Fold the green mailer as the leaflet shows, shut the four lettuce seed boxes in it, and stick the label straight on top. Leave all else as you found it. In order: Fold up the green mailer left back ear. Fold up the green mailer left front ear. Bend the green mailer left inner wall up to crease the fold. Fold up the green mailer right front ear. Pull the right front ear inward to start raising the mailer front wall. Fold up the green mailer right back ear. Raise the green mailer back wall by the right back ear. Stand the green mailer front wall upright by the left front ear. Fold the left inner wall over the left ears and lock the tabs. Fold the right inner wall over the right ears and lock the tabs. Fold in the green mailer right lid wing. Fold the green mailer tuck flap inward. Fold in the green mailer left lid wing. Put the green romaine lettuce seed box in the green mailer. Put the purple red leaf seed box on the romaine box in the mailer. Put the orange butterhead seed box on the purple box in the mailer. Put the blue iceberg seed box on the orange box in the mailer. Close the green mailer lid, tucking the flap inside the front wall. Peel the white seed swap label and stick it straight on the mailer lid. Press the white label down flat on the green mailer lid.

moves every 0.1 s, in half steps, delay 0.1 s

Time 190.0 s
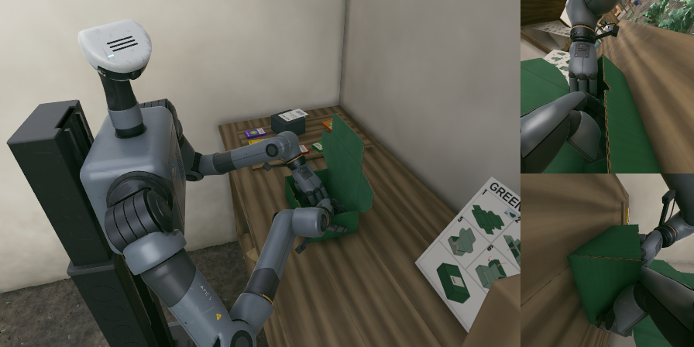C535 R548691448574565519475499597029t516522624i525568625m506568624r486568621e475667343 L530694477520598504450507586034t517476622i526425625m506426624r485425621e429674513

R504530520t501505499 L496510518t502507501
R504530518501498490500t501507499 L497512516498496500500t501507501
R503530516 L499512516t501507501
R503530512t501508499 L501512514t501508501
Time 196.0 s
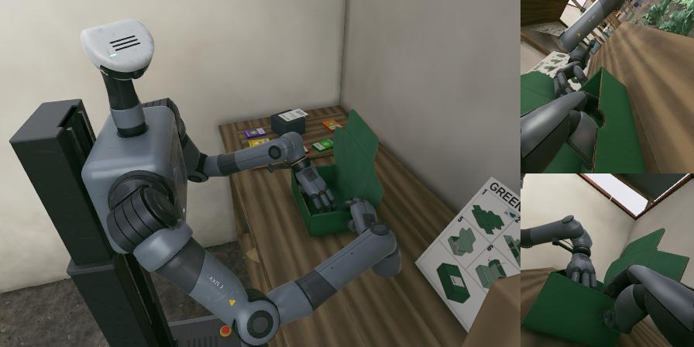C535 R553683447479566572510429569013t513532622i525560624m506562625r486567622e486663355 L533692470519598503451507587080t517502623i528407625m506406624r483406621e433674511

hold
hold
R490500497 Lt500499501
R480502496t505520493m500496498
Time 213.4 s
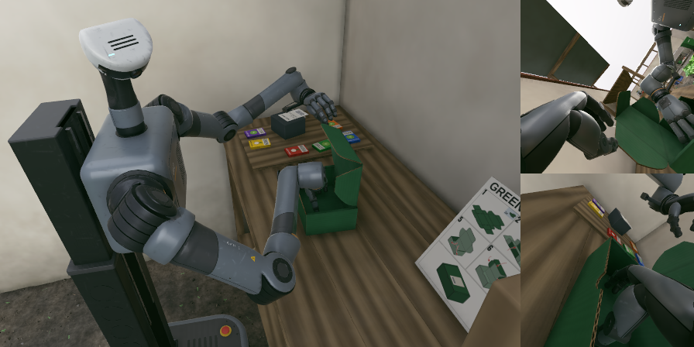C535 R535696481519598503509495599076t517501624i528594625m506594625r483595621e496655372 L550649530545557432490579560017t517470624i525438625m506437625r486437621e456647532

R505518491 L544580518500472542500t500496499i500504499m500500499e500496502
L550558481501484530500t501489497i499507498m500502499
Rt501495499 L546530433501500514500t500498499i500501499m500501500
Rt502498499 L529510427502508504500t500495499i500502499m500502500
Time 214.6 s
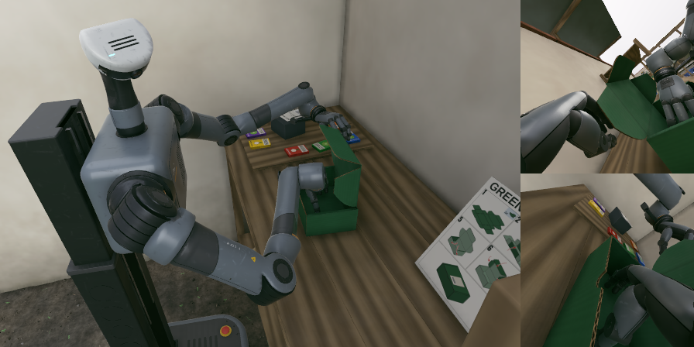C535 R536696480519598503509495600083t515494623i528594625m506594625r483595621e496655372 L559662521536567436468574559010t517467623i525440625m506440625r486439621e460649529

Rt505511502
Rt506512502
Rt506513502
Rt506514502 L500502500
Rt506514501 L489500495498502500500
Rt506515501 L473500490498504500500
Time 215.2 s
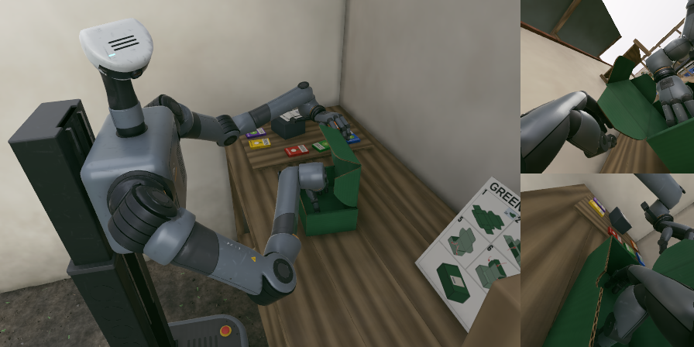C535 R536696480519598502509496600082t516495623i528594625m506594625r483595621e496655372 L558662521536567435468574559011t517467623i525440625m506440625r486439621e458649529

Rt506516501 L459508496498508500500
Rt506516501 L452516502498510500500
Rt506514501 L450522499500510500500
L453522486500508500500
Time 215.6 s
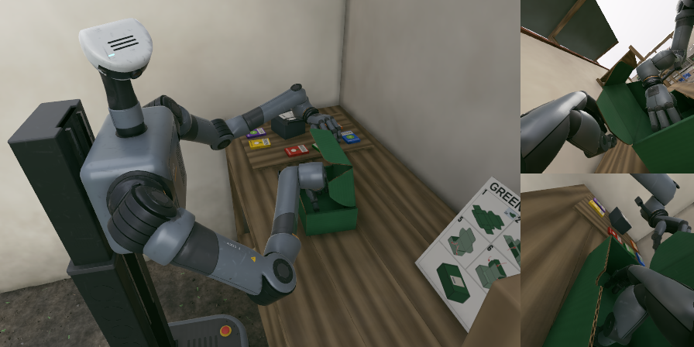C535 R535696480519598503509496600075t518502623i528594625m506594625r483595621e496655372 L548664520532567433472575560011t517467623i525439625m506440625r486439621e451654530

L459518472500502500500i500501500
Rt503509501 L466512459500494502500i500502500e435534496
Rt502508502 L477506452500488502500e433532494
R502518498 L485500449498486500500
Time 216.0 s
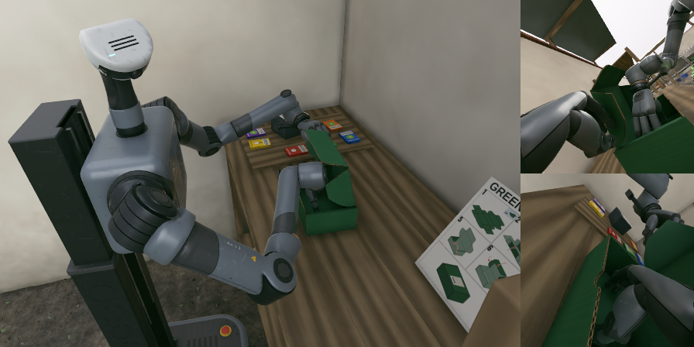C535 R535696480519598503508496600074t519503624i528594625m506594625r483595621e496655372 L540666513534567435469574560010t517467623i525442624m506440625r486439621e438660529

Rt502507501 L490496441498496500500
Rt502506501 L494494432500508500500
L506494429i500499500
R506520495t502505501 L518496436
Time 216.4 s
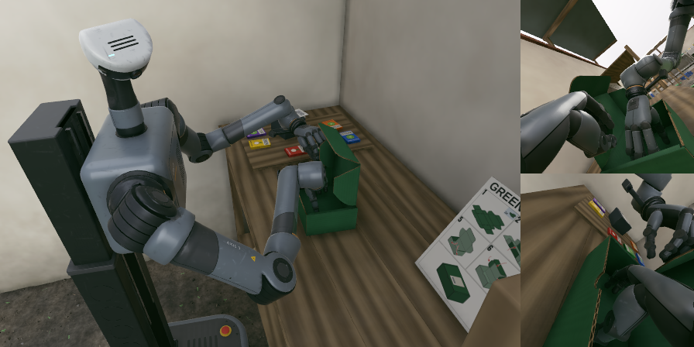C535 R535695481519598503508496600074t518503624i528594625m506594625r483595621e496655372 L539665499534567434469574559010t517467623i525440625m506440625r486441621e434664526

Rt502504500 L530498451498498500500
Rt501503500 L539502464498494500500r500498500
L544506478500490500500
R504520496t501502500 L543506486500490500500
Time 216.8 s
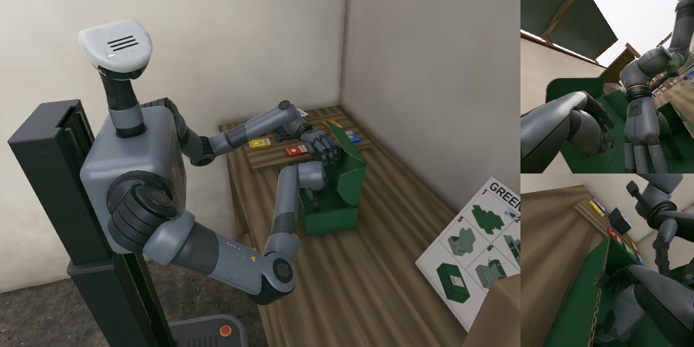C535 R535695480519598503509495600074t518503624i528594625m506594625r483595621e496655372 L545664491537566435467575558011t517467623i525440625m506440625r486440621e437666523

Rt501501500 L531504493
Rt501501500 L520506500r500498501
Rt501500500 Lr500497501
Rt501499500
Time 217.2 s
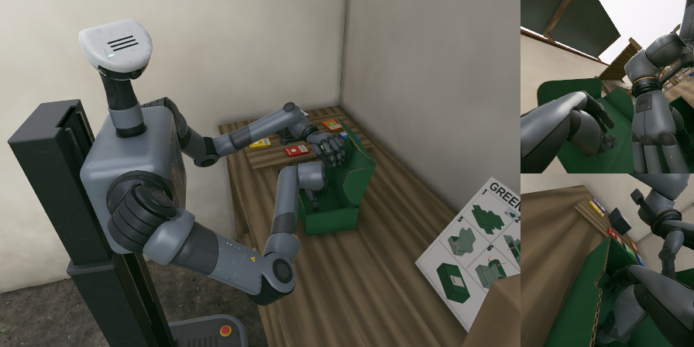C535 R535696480519598503509495600074t517503624i528594625m506594625r483595621e496655372 L549664490539566436466575557011t517467623i525440625m506440625r486441620e440666522

R506518495
Rt501498500 L498504504
L465500513500508502500
Rt501498500 L434498526500514502500r500498501
R504518496t500497500 L446498543500508500500e460492522
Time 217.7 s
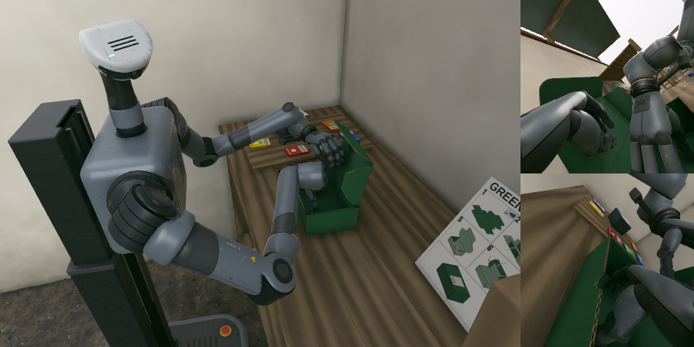C535 R535696481519598503509495599075t517502624i528594625m506594625r483595621e496655372 L544664492536566435468575558011t517467623i525440625m506440625r486438621e435666524

L477500554500498500500e478488518
R506518495t501497500 L495500559500494500500
Rt501497500 L497500556500496502500
Rt501497500 L491490555502502504500r500501500
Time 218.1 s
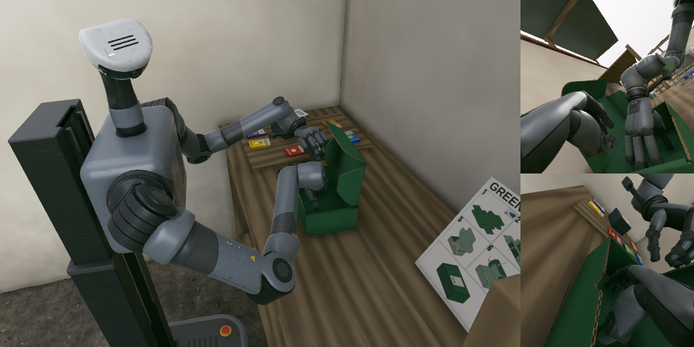C535 R535696481519598503509495599076t517501624i528594625m506594625r483595621e496655372 L538664503537566435467575558011t517467623i525440625m506440625r486438621e432663527

R505518491 L483480554506508503500
Rt501496500 L479474554506512503500r500502500
L477474552509508505500
L472482549524490516500
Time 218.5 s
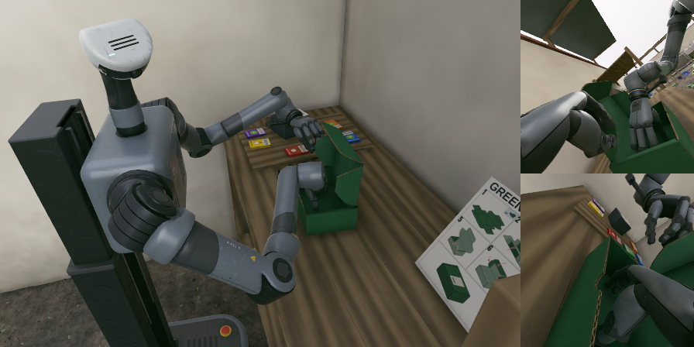C535 R535695481519598503509495599076t517501624i528594625m506594625r483595621e496655372 L534659515532569436469572562011t517467623i525440625m506440625r486439621e434658532

L466488545536472525500
Rt500495499 L462488542543464528500
L465490539543464528500
L482496522526478518500
